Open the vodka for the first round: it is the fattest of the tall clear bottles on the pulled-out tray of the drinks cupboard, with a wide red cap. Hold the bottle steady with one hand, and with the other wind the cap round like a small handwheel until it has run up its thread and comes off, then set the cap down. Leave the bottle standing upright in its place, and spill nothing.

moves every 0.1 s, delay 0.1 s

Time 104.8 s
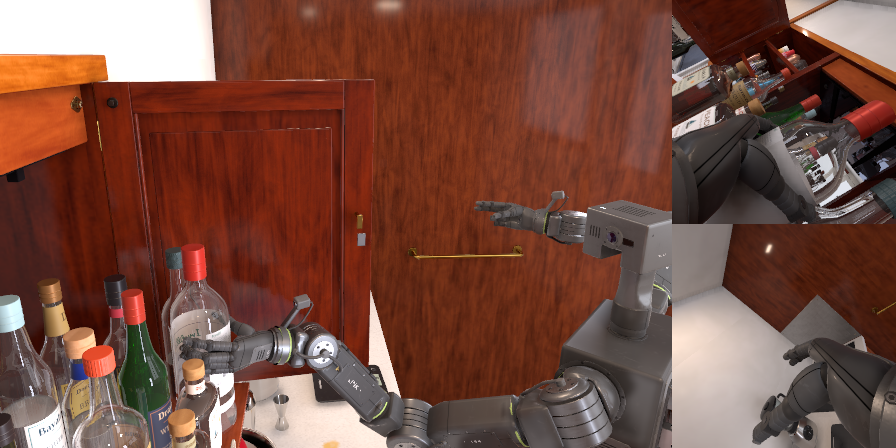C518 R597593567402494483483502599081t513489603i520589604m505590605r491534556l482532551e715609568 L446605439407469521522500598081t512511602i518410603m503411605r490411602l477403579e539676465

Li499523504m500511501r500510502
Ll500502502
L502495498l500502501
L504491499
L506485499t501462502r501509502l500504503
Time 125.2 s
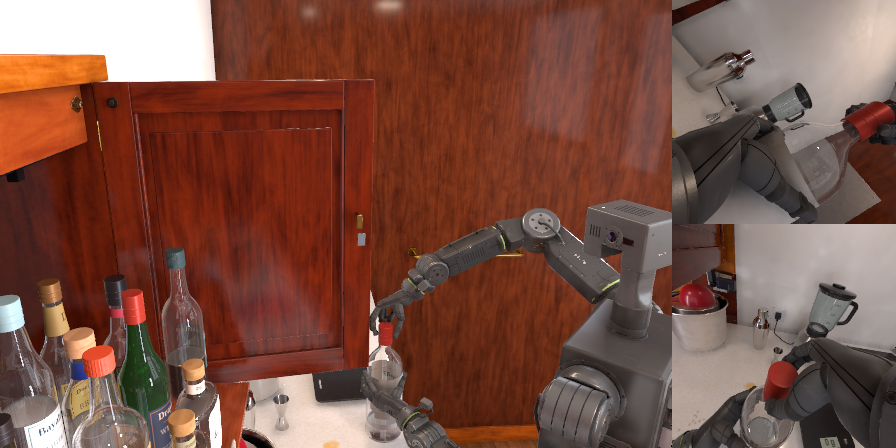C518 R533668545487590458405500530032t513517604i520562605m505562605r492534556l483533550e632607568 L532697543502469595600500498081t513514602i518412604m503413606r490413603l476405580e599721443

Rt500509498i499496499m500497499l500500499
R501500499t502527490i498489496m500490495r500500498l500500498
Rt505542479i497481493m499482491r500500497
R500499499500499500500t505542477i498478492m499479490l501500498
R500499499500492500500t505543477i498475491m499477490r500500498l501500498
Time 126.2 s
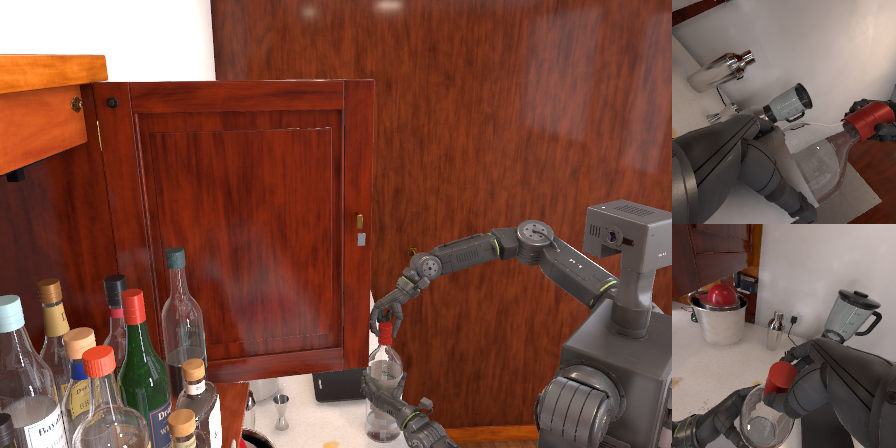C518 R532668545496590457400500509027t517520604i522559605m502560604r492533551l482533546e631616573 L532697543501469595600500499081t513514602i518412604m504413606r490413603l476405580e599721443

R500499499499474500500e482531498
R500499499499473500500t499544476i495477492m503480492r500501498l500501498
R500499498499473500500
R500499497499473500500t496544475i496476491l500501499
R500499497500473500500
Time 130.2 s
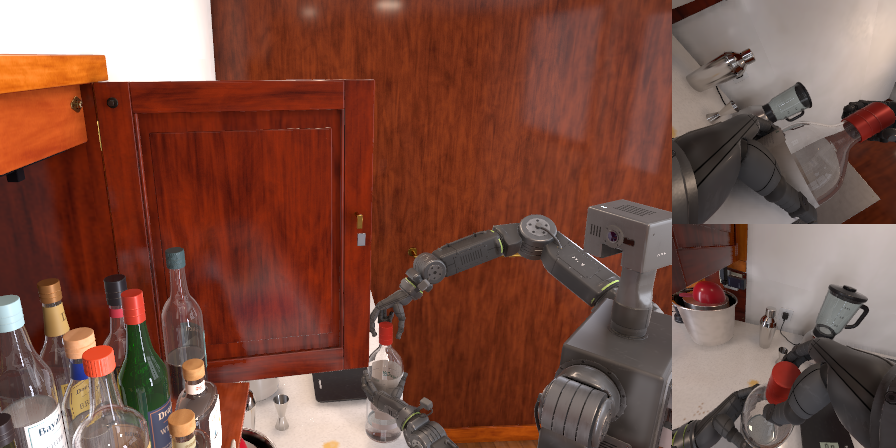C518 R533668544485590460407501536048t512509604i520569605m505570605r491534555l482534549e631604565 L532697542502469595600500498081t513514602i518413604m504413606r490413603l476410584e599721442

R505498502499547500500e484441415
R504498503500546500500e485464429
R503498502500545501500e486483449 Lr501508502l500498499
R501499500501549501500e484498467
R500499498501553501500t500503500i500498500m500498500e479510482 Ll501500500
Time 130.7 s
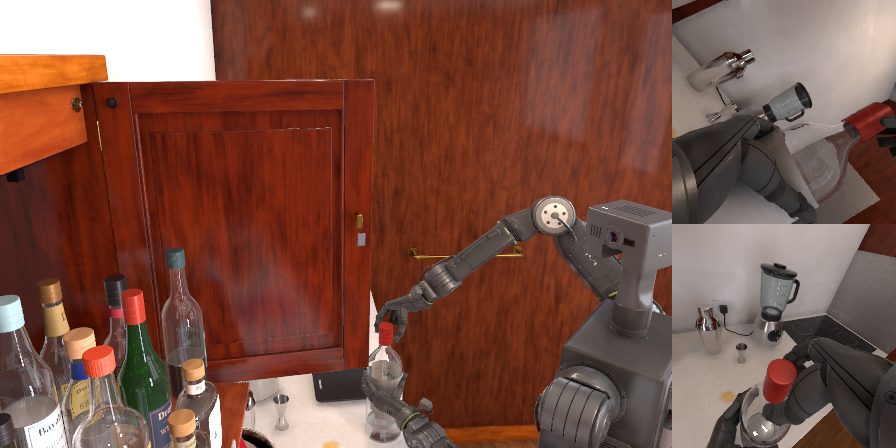C518 R534668545464590475445501584048t513509604i520569605m505570605r491534555l482533550e626588539 L532697542502469595600500498081t512514602i518413604m504413606r490413603l476408583e599721442

R500499496501553501500i500499500m500499500e475519493 Lr500507501l500503502
R500500495501549501500t500508500i500496500m500497500r500500499l501500499e473525499
R501500495501535500500t500504500i500496500m500496500r500500501l501500500e479522501
Rt500508500i500491500m500491500
R502500498500509500500t500508500i500489500m500489500r500500501l500500501
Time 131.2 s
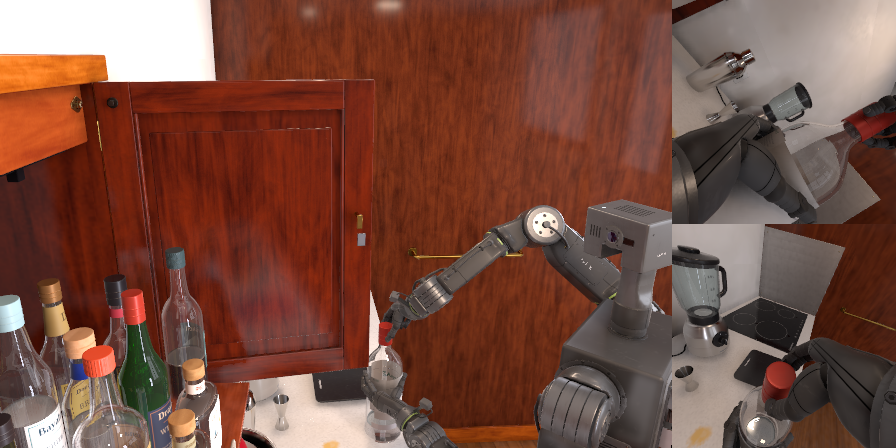C518 R533668545456590499498500600038t513515604i520565605m505566605r491534555l482533549e619594538 L531697542502469595600500498081t512514602i518413604m504413606r490413603l476410584e599721442

Rt500504500i500499500m500499500r500500499
Rt501508498i499498499m500500499r500500497l500500498
R500500500500499500500t501514496i499496498m500499498
R500500501500488500500t501512497i499495499m500497499e507503520 Lt498465504
R500500502500475500500t501514497i499492499m500494499r500500498l501501498e516509544
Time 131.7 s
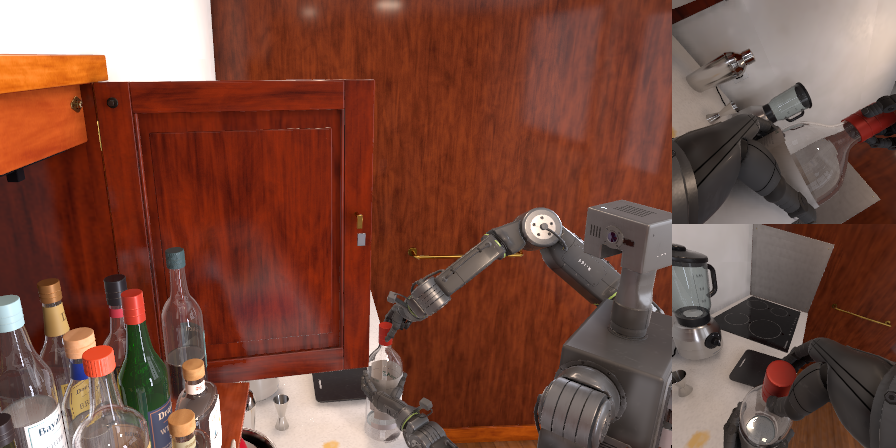C518 R533668544456590500500500600030t513519604i520562605m505562604r491534553l482533548e618596539 L531697542502469595600500498081t512514602i518413604m504413606r490413603l476410584e598721442

R501499503500460500500i499491499r500500498e526520568
R501499503499449500500r500500498l501501498e533535582
R500499504499443501500m500496499r500500498l500500498e536543579
R500499504499440501500r500500498
R499499503500439501500
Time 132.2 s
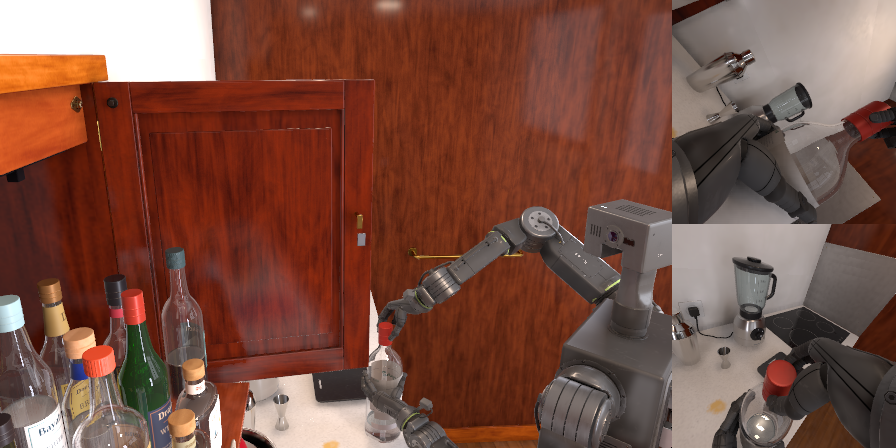C518 R533668545464590476447501585030t513520604i520562605m505561605r492534551l482534545e626603561 L532697542502469595600500498081t513514602i518412604m504413606r490413603l476410584e599721442

R498499501500439502500m500494498r500501498l500500498
R496498501500439502500
R496499501499439502500
R496499501499438502500
R497499500498438502500t501512497m500494499r500501499l500501499 Lt498465504i499523503l501501501
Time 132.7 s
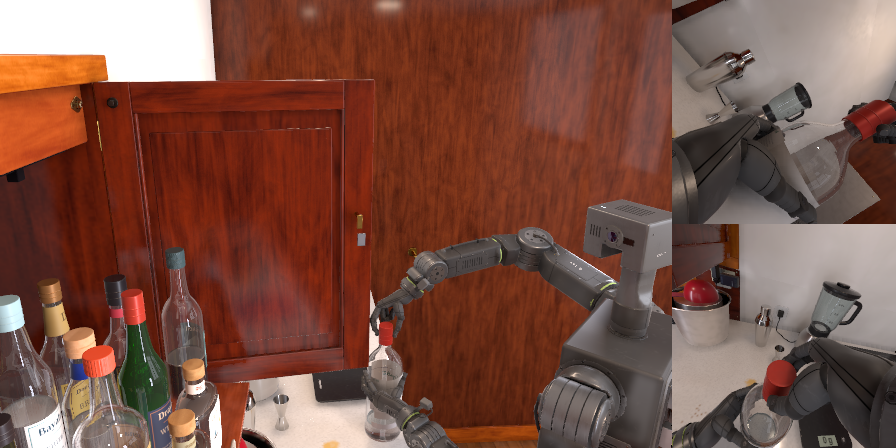C518 R533667546497591458401503512030t513520604i520562605m505561604r492535548l482534543e631627577 L532697543502469595600500498081t513514602i518412604m504413606r490413603l476410584e599721442

R498499497497442502500e454536471
R499499495497449502500
R500499494497464502500 Ll501504502
R502499495498479502500
hold
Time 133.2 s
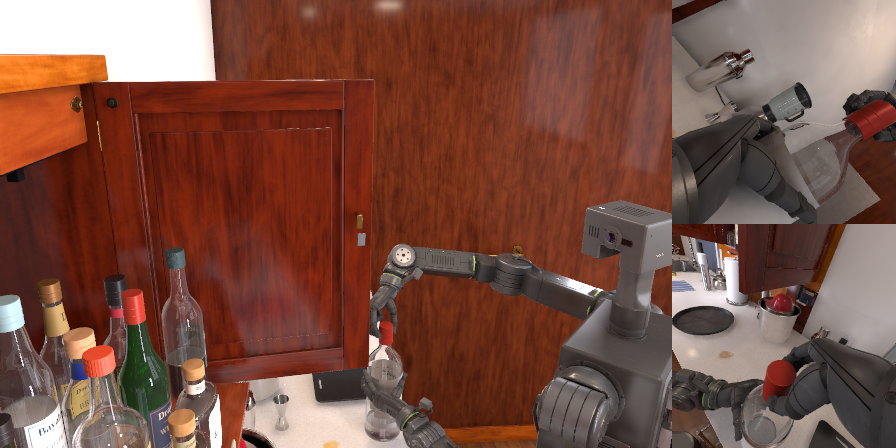C518 R532667545521590461411501454030t512520604i520562605m505561605r492536548l482535543e617637567 L531697543502469595600501498081t513515602i518413605m504413606r490413603l477410584e599721442

hold
hold
hold
Rt501510498i500492499m500495499r500501499 Lt499465505m499508500
Rt500504500i500497500m500498500r500500499
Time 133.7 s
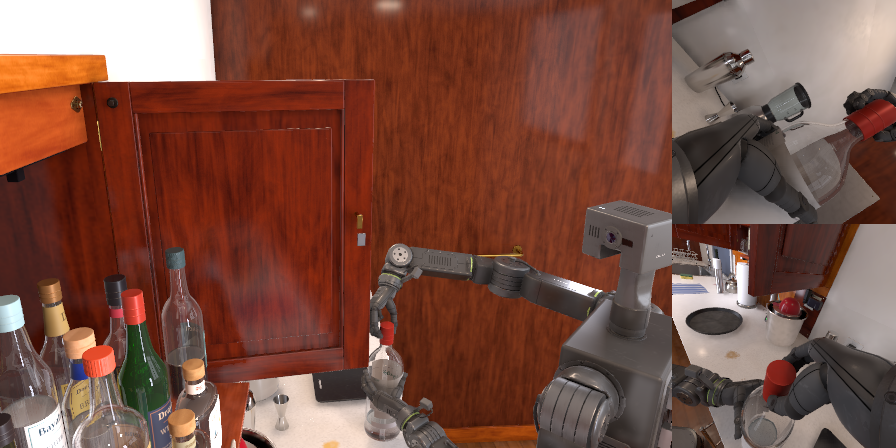C518 R533667545522590462414500449030t512520604i520563605m505561605r492536547l482535543e615638565 L532697543502469595600501498081t513515601i519413605m504414606r490414603l477411585e599721442

Rt500499500i500501500m500501500r500499500
Rt500499500m500501500r500500501
Rt500499500i500501500m500502500
Rm500501500
R501499499501501500500t500498500i500502500m500502500
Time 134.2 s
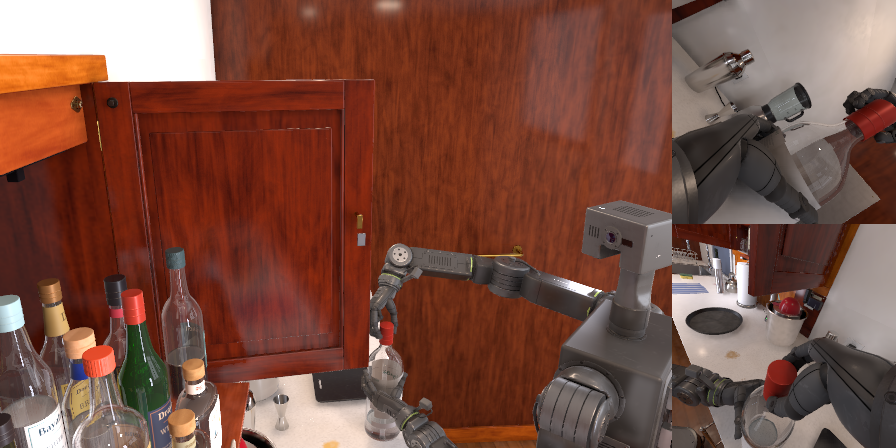C518 R533667545522590462414500449034t512518604i520565606m504564605r492536548l482535543e615638565 L531697543502469595600501498081t513516601i518414605m504414606r490414603l477411585e599721442

R502499499501512500500t500492500i500507500m500506500r500500501l500500501
R502499499501525500500i500506500m501507500r500500503l500499504
R504499500500540500500i500503499m501504500r500498505l500499503e543483536
R505500500500550500500r500499503l501499505e546468531
R506499499499557501500i500499500m500499500e541452520
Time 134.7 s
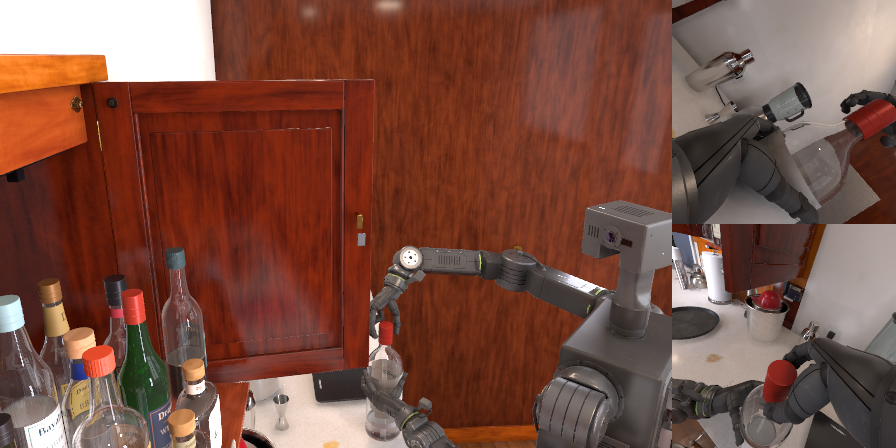C518 R532667546512590459403501476047t512511604i520570605m505570605r492535552l482534546e622636572 L531697543502469595600501498081t514516601i518414605m504414606r490414603l477412585e599721442

R506500497499559501500t500499500r500500502l501499503e530437501
R506499495498559501500
R506499494498558501500l500500501
R505499495499558501500r500500502l500500501e492450465
R504499497500560502500e482478472
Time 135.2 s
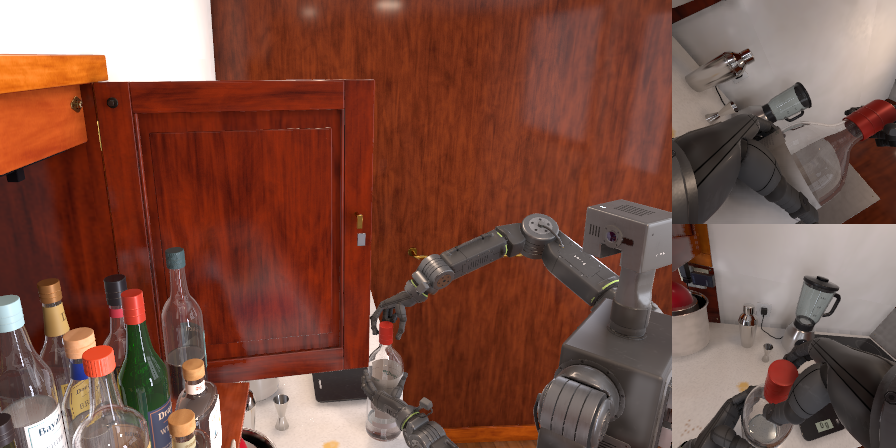C518 R533668545479590463414501552047t512510604i520570605m505569605r492534554l482533549e633612572 L532697543502469595600501498081t514516601i518414605m504414606r490415603l477412585e599721442

R502498498501561502500e472498476
R500498498501562502500t500502500i500499500m500499500r500499500
R500498497501558502500
R501498495501551501500t501507500i500497500m500497500r500500499l500500499e463501459
R501498494501537500500t500504500i500496500m500497500r499500500l500501500
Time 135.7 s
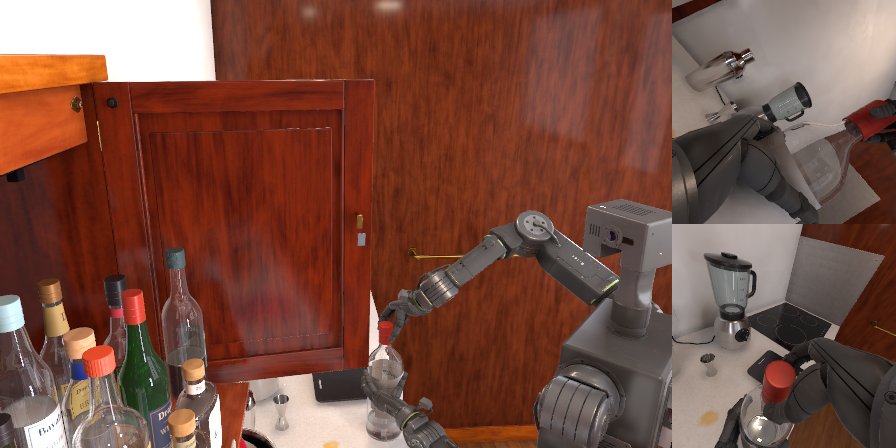C518 R533668546457590490477500597045t512511604i520569606m505569605r492534555l482533550e624606560 L532697543502469595600500498081t514516601i518414605m504414606r490415603l477412585e599721442

Rt500508500i500491500m500492500r500500501l500500501
Rt500499500i500491500m500491500r500500501l500500501
Rt501504500i500499500m500499500r500500499l500500499
Rt501509498i500500499m500500499r500500498l500500498 Li499521503m500507500l499501501
Rt502515497i499498499m500499499r500500497l501500498
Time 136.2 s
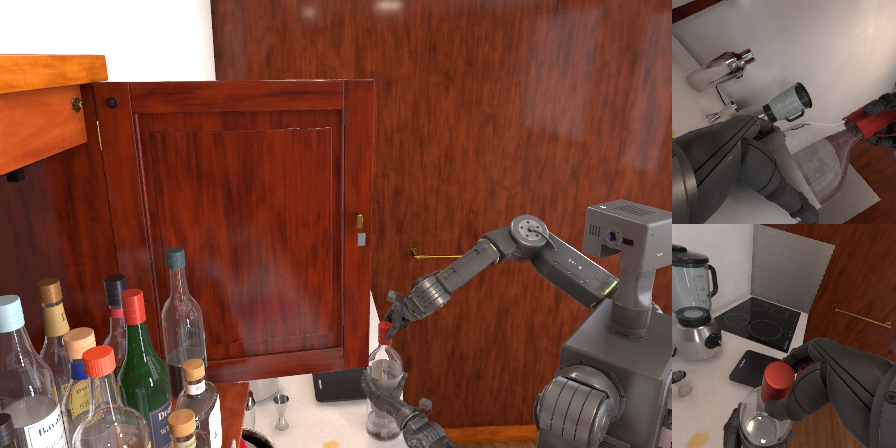C518 R533667545456590501502500600033t512516604i520562605m505562605r492534555l482533549e617606552 L532697543502469595600500498081t514516601i518414605m504414606r490415603l477412586e599721442

R501500500500490500500l501500498e507497506
R500499501500477500500t501514498i499491499m500494499r500500498l501500498
R501499502500462500500r500500498e528497531 Lt497464504
R501499503499450500500r500500498l500500498
R501499503499443500500t501514497r500500498e537511546
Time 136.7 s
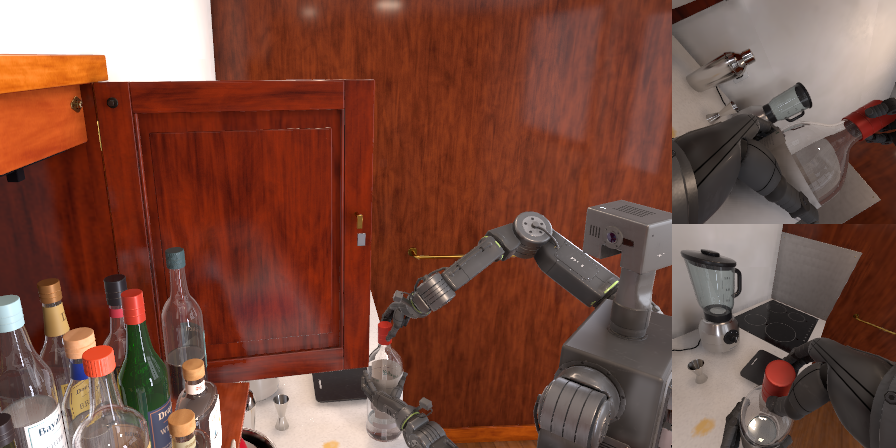C518 R533667545459590487470500595030t513519604i520562606m505560605r492534551l483533547e623605559 L532697542502469595600500498081t514515602i518413605m503414606r490414603l476412585e599721442

R500500503499440501500r500500498l500500498
R499500502500439501500r500500498
R498499501500439502500 Lt496465504r501507501l501501501
R497499501500439502500t500513497i499490498r500501498l500501499
R496499502500439502500
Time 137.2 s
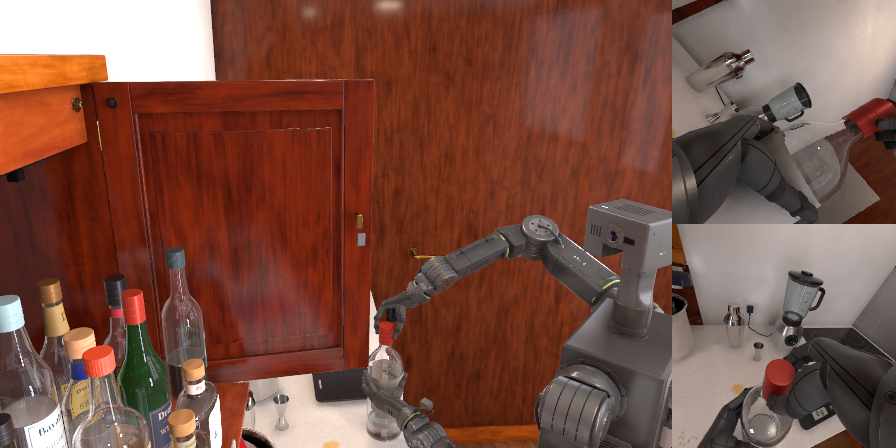C518 R533667545483591461410502544030t513520604i520563606m505561605r492534549l482533544e633617575 L532697542502469595600501498081t514515602i518413605m504413606r490414603l477411585e599721442

R496499502499438502500
R497499500498438502500
R498499498497441502500m500494498r499501499l500501499e455537472
R499499496497448502500
R500496495497462502500
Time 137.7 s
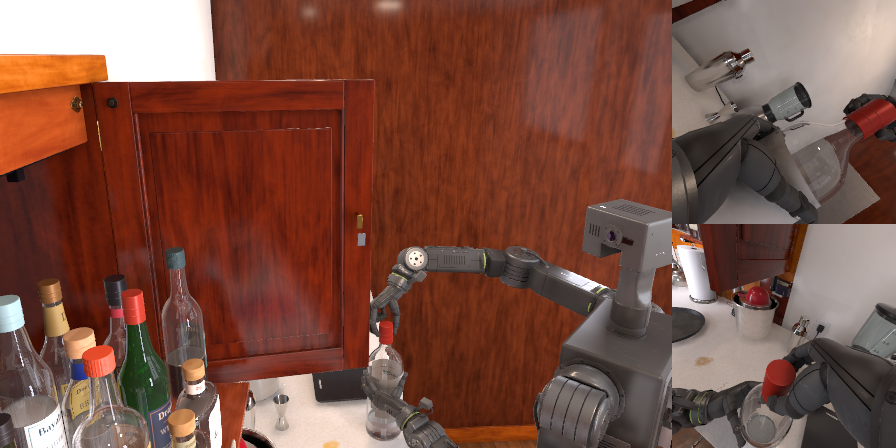C518 R533667546514590459404502473030t512520604i520563606m505561605r492535547l482534543e625634574 L532697543502469595600501498081t514515602i518413605m504413606r490414603l477411585e599721442

R501492495
R502492496
hold
hold
hold
